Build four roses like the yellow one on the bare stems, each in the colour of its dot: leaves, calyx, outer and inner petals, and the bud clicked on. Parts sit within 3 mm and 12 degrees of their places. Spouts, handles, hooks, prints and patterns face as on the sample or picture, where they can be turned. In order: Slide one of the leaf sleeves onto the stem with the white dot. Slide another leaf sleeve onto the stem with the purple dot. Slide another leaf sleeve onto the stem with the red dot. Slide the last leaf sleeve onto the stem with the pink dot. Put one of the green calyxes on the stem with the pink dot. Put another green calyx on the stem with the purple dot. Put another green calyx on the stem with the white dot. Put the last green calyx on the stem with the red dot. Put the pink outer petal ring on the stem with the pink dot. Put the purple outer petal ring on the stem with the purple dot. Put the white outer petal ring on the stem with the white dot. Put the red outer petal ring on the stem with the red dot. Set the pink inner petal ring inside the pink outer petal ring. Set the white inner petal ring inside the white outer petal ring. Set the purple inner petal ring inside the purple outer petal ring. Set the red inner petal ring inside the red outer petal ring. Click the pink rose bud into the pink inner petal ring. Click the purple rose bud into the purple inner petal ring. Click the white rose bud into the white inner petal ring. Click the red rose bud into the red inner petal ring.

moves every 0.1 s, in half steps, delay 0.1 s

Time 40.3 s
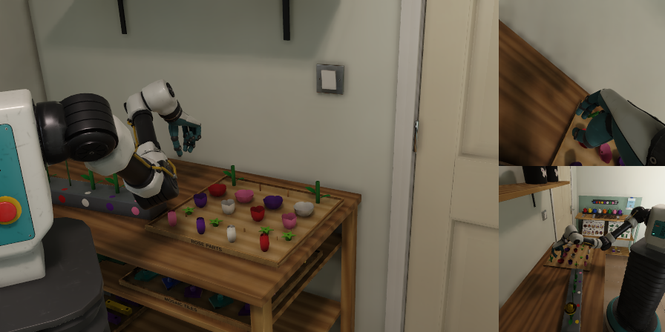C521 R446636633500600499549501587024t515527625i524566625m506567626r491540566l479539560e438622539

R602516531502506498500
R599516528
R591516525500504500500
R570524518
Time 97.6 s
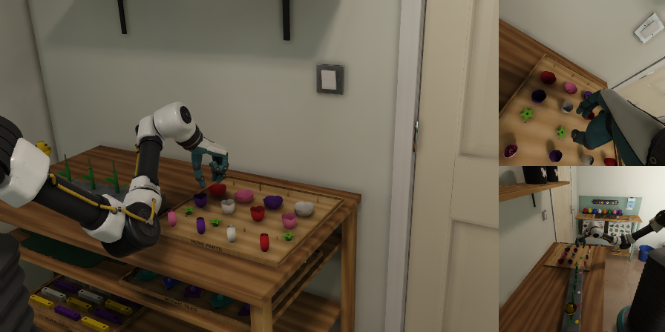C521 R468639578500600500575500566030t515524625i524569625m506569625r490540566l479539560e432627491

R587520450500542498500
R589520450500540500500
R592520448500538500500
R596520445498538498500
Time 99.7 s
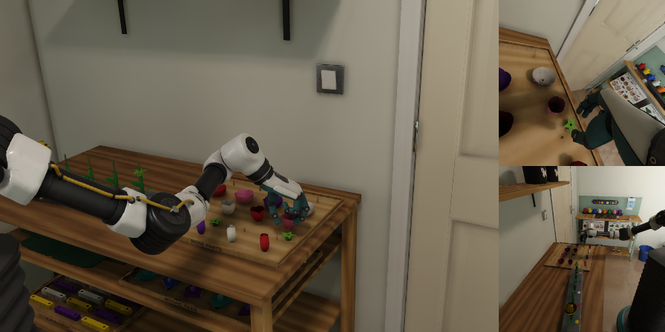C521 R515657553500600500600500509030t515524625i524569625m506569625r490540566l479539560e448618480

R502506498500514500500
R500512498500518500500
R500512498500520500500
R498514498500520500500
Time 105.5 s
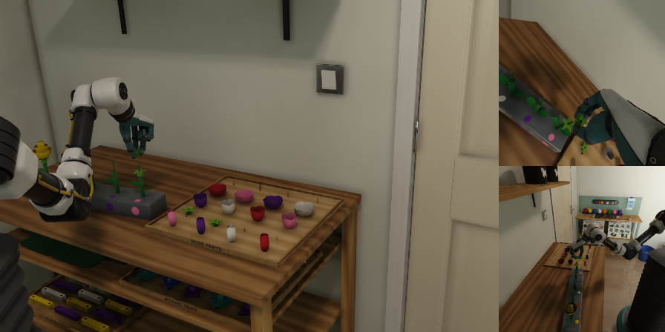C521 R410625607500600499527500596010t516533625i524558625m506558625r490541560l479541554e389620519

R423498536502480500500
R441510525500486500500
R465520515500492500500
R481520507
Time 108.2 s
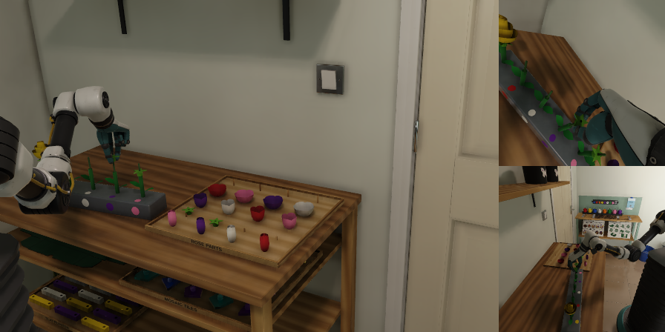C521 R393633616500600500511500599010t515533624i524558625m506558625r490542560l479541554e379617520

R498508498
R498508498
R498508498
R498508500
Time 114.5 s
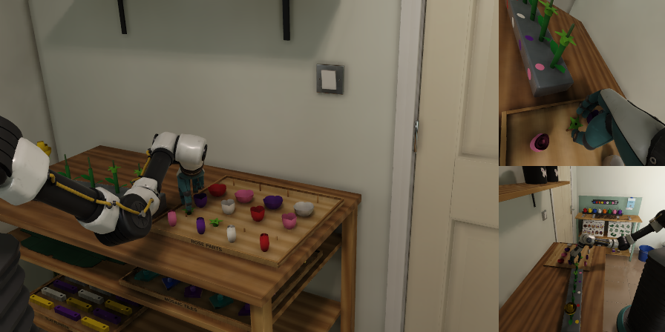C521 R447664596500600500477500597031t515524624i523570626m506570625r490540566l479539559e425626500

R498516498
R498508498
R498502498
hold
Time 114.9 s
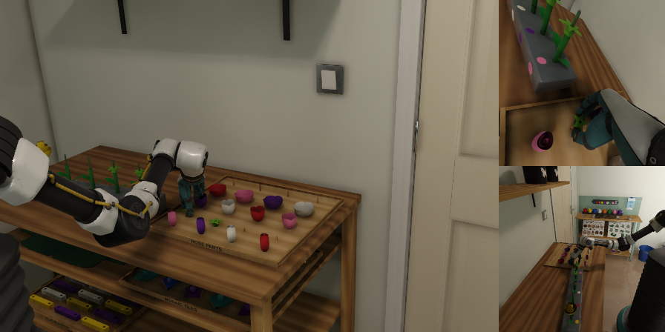C521 R447668596500600500477500597031t515524625i523570626m506570625r490540566l479539559e424626500

hold
Rt500505500i500494500m500495500
hold
Rt500505500i500494500m500495500
R498498498t500505500i500494500m500495500
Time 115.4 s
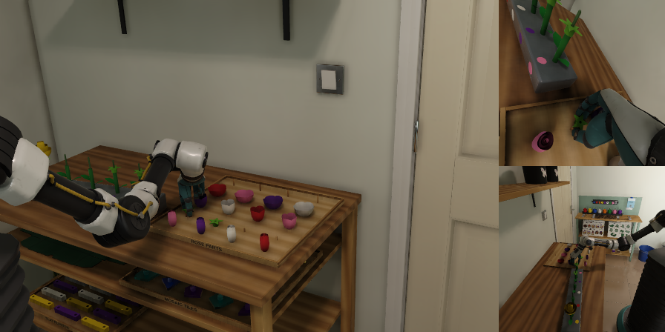C521 R447668596500600500477500597023t515527625i523565626m506565625r490540566l479539559e424626500

Rt500505500i500494500m500495500
Rt500506500i500494500m500495500
Rt500507499i500493499m500495500
Rt500505499i500493499m500495500
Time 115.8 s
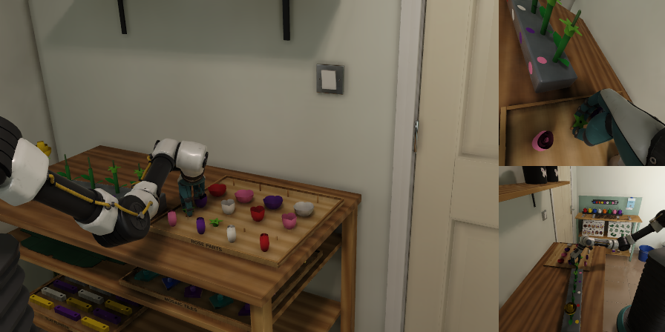C521 R447668596500600500477500597014t515530625i524558626m506560625r490540566l479539559e424626500

Rt500502499i500498499m500495500
Rt501504499i500498499m500499499
Rt501509498i499497499m500498499r500500498l500500499
Rm500499499r500500497l500500498
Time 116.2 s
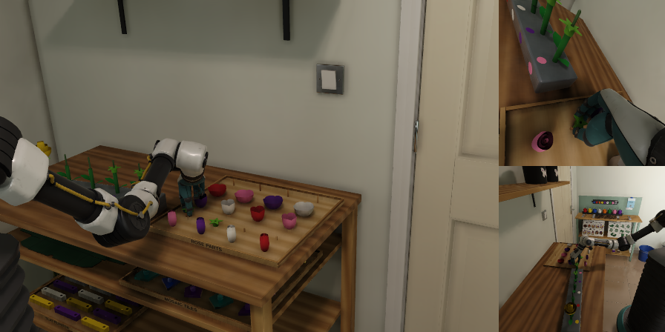C521 R447668596500600500477500597011t514530625i524556626m507557625r490540566l479539559e424626500

R496490497l500500497
R496476497m499498499r500500497
R496450499i499496498r500500497l501501498
R496424499
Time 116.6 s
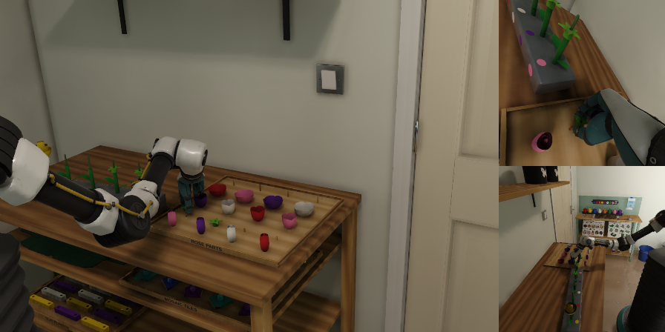C521 R447665596500600500477500597010t514533625i524557626m506558626r490540563l479539556e425626500

R485404506502502500500
R466396511500506500500t502506499m500497499r500501498l500501499
R449392516500508500500
R442394521500510500500
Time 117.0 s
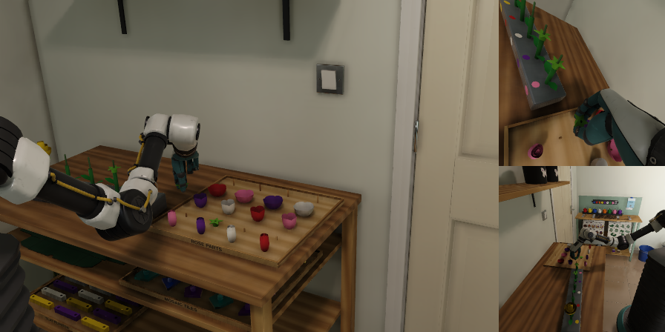C521 R441644599500600500480500598010t515533625i524557625m506557625r490541560l479541555e424623504

R438402522500512500500
R438416522500512500500
R429436523500510500500
R414460528500512500500
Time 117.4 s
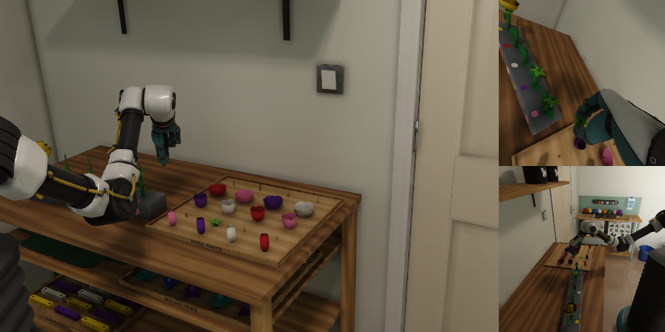C521 R429628603500600501488499599010t515532625i524557625m506557625r490541560l479541554e413619514

R399480536498512500500
R392490539498514500500
R388490540500514498500t500506498
R388492540500514498500
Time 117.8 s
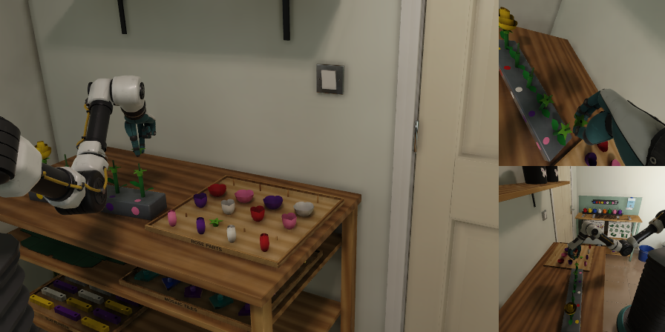C521 R411625610500600500496500600010t515532625i524557625m506557625r490541560l479541555e399617520

R388490540502512500500
R390492539502512500500
R393494537500510500500
R403494535500508498500
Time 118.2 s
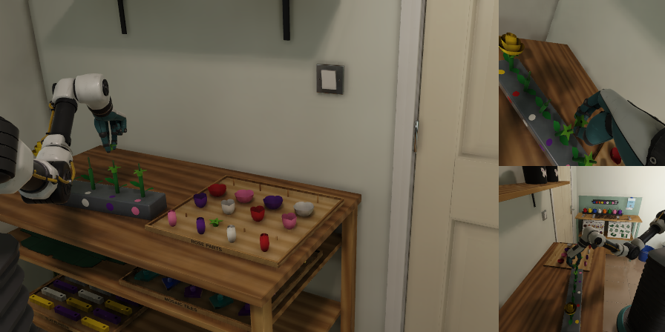C521 R388624619500600500505500600009t514533624i524557625m506557625r490541560l479541555e380612524

R416500529500506500500
R438514520502504500500
R462522512
R481522505
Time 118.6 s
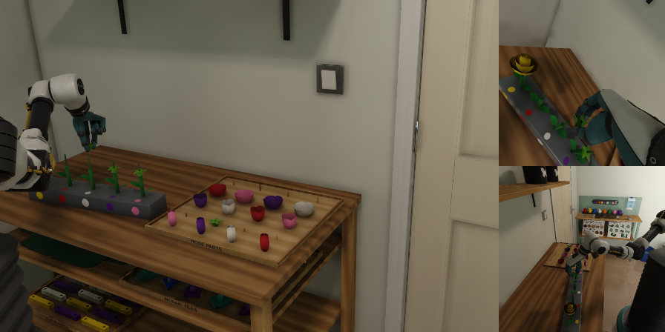C521 R373626624500600500509500600009t514533624i524557625m506557625r490541560l479541555e369605526

R492514501500500500500
hold
hold
hold
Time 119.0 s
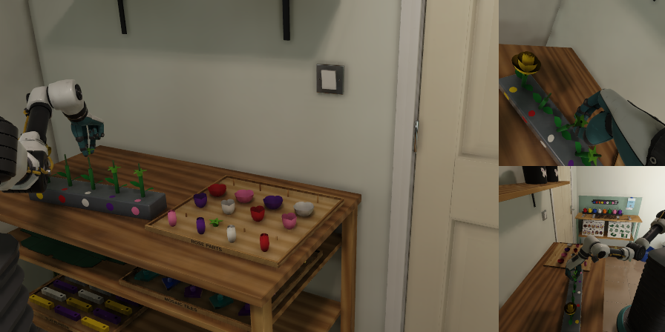C521 R372629625500600500509500600009t514533624i524557625m506557625r490541560l479541554e368606525

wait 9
R496498497
R496500497
R496504497
R496506497
R496508497
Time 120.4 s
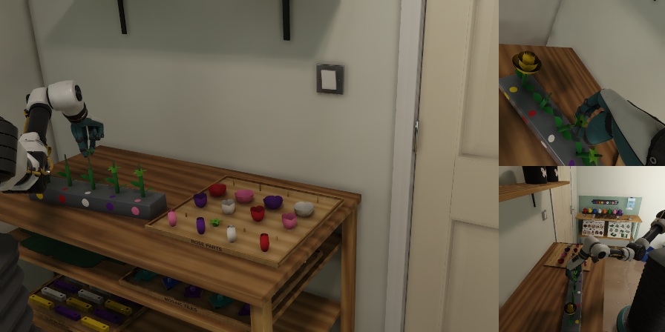C521 R372630625500600500509500600009t514533624i524557625m506557625r490541560l479541555e368606525

R498510498
R498510498
R498508498
R498508498
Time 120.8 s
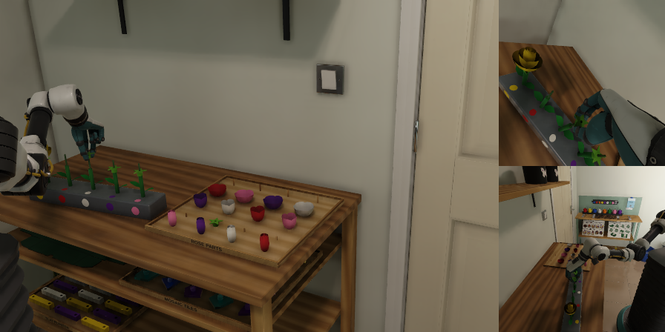C521 R372633625500600500509500600009t514533624i524557625m506557625r490541560l479541555e368607525

R496508497
R498510498
R496508497
R498510498
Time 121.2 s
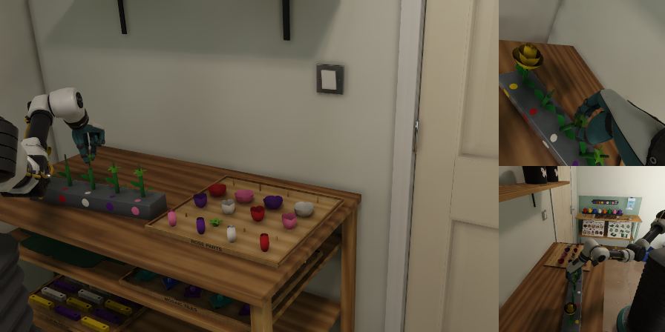C521 R372635625500600500509500600009t514533624i524557625m506557625r490541560l479541554e368608524

R498508498
R498510498
R496508497
R496508497
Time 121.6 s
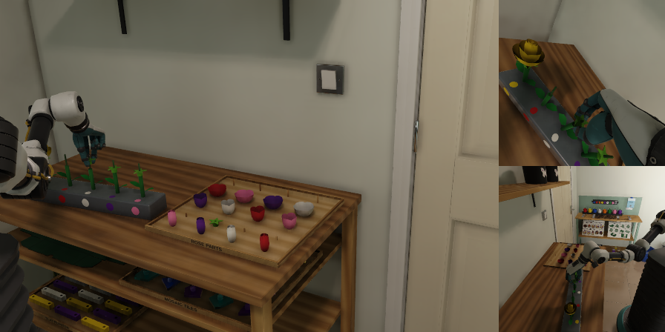C521 R372638625500600500509500600009t514533624i524557625m506557625r490541560l479541555e368609524

R498508498
R498508498
R498508498t501505499i499496499
R496506497
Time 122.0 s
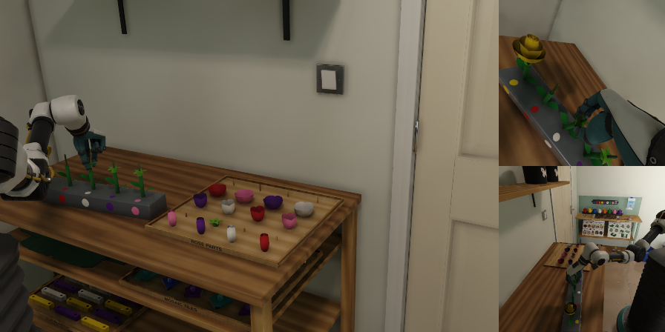C521 R372640625500600500509500600009t514533624i524557625m506557625r490541560l479541554e368610523

hold
hold
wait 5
Rt501503499i500498499m500499499
R497498495t500499500i500499500m500499500
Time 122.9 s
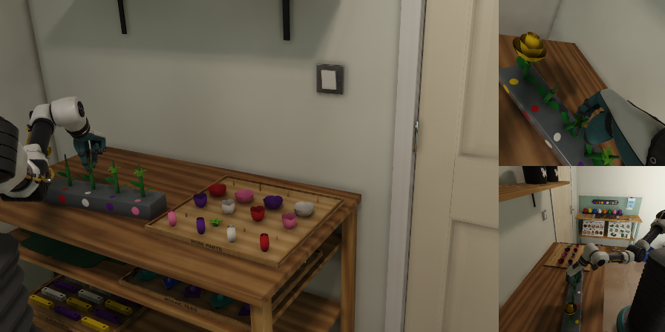C521 R372641625500600500509500600009t514532624i524557625m506557625r490541560l479541554e368610523

Rt500498500i500502500m500502500
Rt500496500i500504500m500504500
R498498498t501490500i500513500m500512500r500500502l500499501
Rt501492500i500512500m500513500l500499503
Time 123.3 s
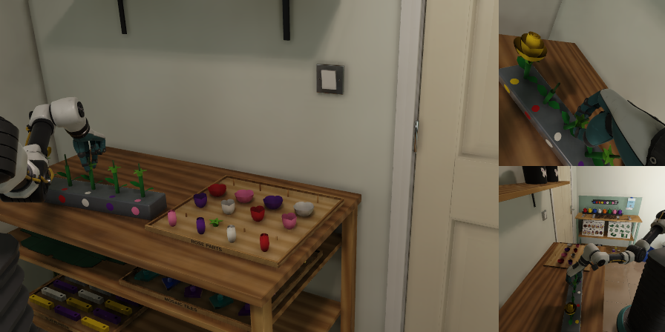C521 R371641625500600500509500600016t514529624i524559625m506560625r490541560l479541555e368610523

Rt501496500i500508500m500508500r500501503l500498503
Rm500502500r500500502l501499503
R498496498r500500502l500500502
Rt500501500r500500502
R498488498r500500502l500500501
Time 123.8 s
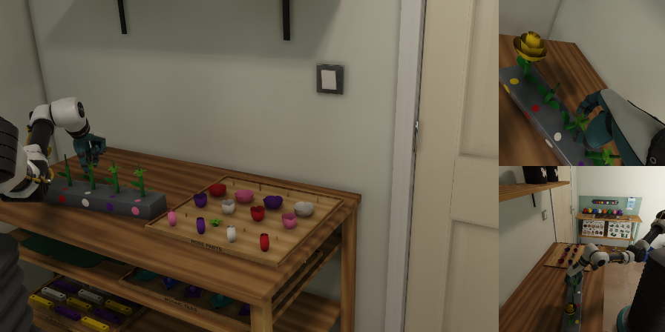C521 R372641625500600500509500600031t515524624i524570626m506570626r490541563l479539558e368610523

R498474498
R498450498r500499501
R498430498r500499501
R507428493500504500500
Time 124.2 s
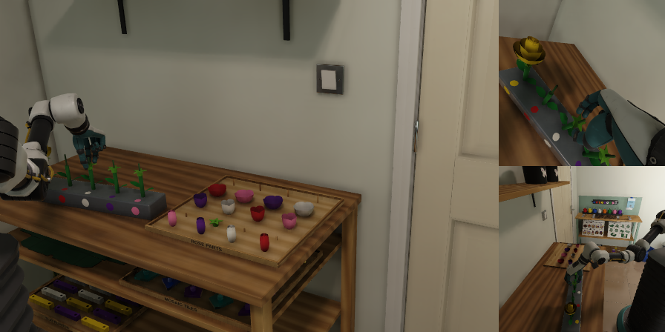C521 R372637625500600500509500600031t515524624i524570626m506570626r490541565l478539559e368609523

R523442484500508500500
R547464473500514500500
R571482461500520500500
R591494452500528500500
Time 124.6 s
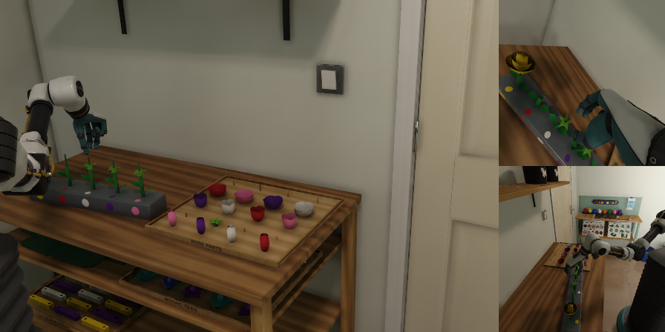C521 R376626622500600500514500599031t515524624i524570626m506570626r490540566l478539559e369608524

R598500447500534500500
R598498447498538500500
R592498448498540498500
R589498450498540498500
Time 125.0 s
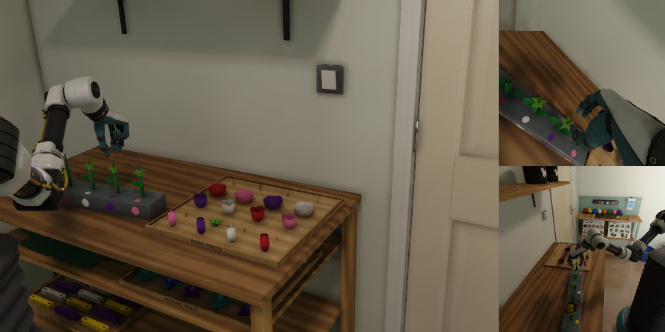C521 R396626612499600500536500593031t515524624i524570626m506570626r490540566l478539559e377616521

R585498453500540498500
R584498455500540500500
R582498455500542500500
R580502456498540500500
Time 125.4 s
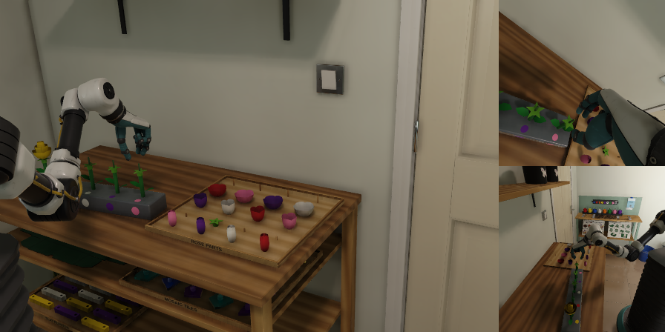C521 R414626603500600501560500580031t515524624i524570626m506570626r490540566l478539559e385621518

R578508458498540498500
R576520458500540498500
R574534457500540500500
R574540459500540500500
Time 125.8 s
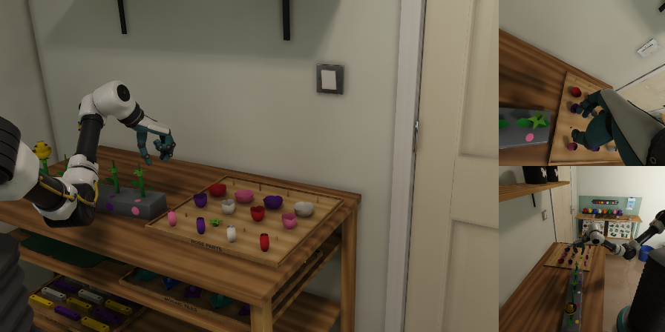C521 R432629594500600500582500557031t515524624i524570626m506570626r490540566l478539559e397625514

R574544459500540500500
R580548456500542500500
R585552453498540500500
R585552453498536498500
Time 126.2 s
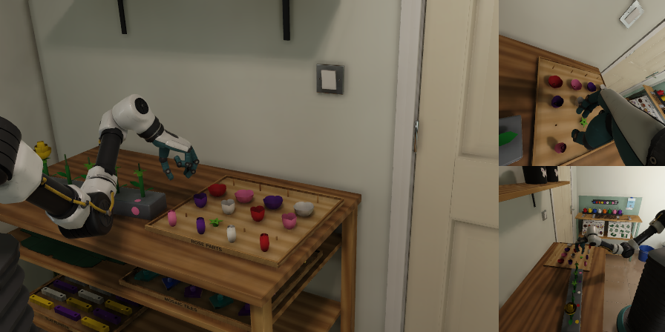C521 R446638587500600500594500534031t515524624i524570626m506570626r490540566l478539559e405627510

R583552453500532498500
R569550461500526498500
R549546472500520500500
R527540484500512500500
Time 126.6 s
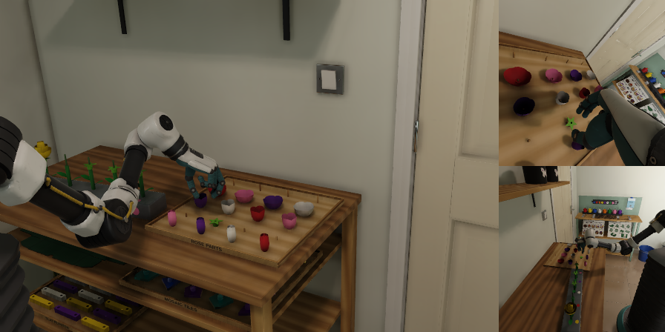C521 R463649578500600500599500512031t515524624i524570626m506570626r490540566l478539559e415629503

R512530490
R501516496
R498504498
hold
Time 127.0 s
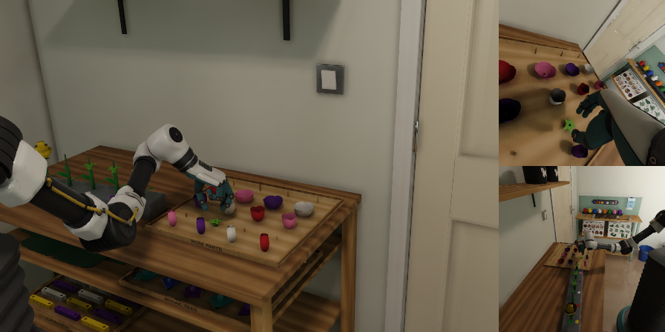C521 R467656576500600500600500507031t515524624i524570626m506570626r490540566l478539559e417630501

hold
hold
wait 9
R500508500
R500520500
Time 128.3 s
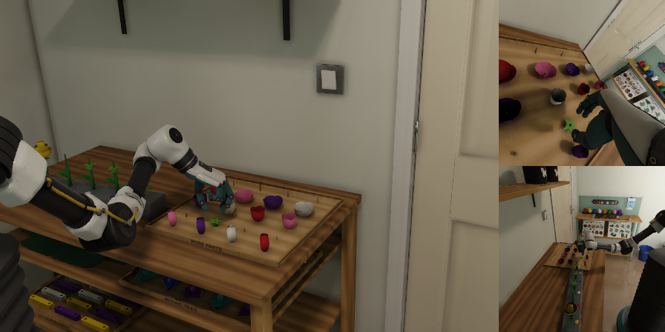C521 R467657576500600500600500507031t515524624i524570626m506570626r490540566l478539559e417630501

R498534500
R498538498
R498536498
R498528498
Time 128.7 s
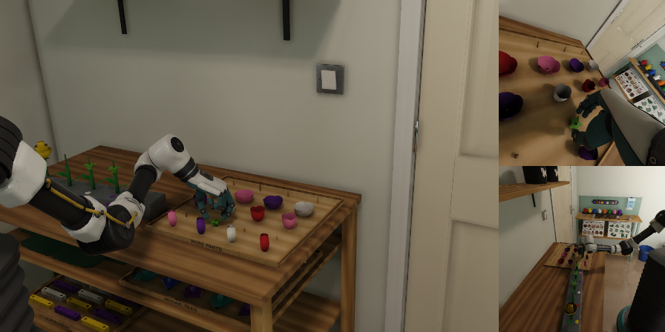C521 R467664577500600499600500507031t515524624i524570626m506570626r490540566l478539559e416631500

R498516498
R498508498
hold
hold
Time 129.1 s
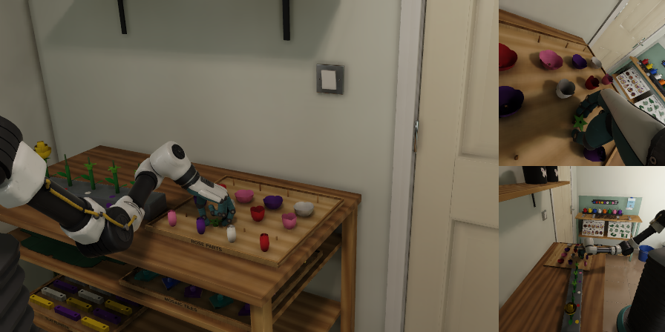C521 R468668577500600500600500507031t515524624i524570626m506570626r490540566l478539559e415632499

hold
R498498500t500505500i500494500m500494500
hold
Ri500494500m500494500
R498498498t501506500i500494500m500494500
Ri500494500m500494500
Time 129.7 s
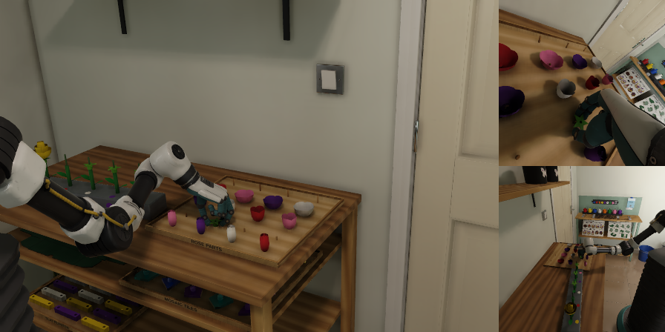C521 R467668577500600500600500507022t515528625i524564626m506564626r490540566l478539559e415632500

Rt500506500i500494500m500494500
Rt500506500i500494500m500494500
Rt500504499i499498499m500498499
Rt501507498i499497499m500498498r500500498l500500499
